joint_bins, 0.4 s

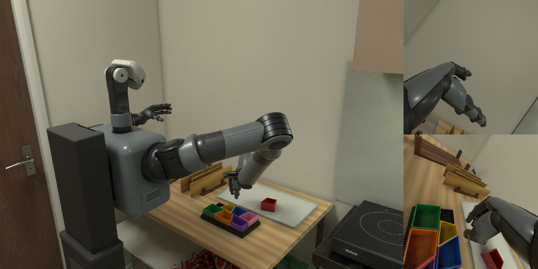R joints 100 74 -133 122 18 -6 73, 500 -115 103, 4 5 -100, 59 81 6, 16, tips 17 30 123, 25 63 124, 6 63 125, -13 40 67. L joints -1 22 35 132 81 -54 42, 520 341 388, 49 -87 -8, -84 -44 -32, 96, tips 17 13 122, 29 -106 123, 6 -107 125, -18 -107 121. Torso joints 659. Base. Camera -517 -899 795, 69 66 -31, 68 -73 -3

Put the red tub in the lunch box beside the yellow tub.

109 139 151 136 131 81 158 43 128 128 128 128 128 128 128 128 128 128 128 128 128 128 128 128 128 128 128 255 128 128 128 128 128 128 128 128 128 128 128 128 128 128 128 128
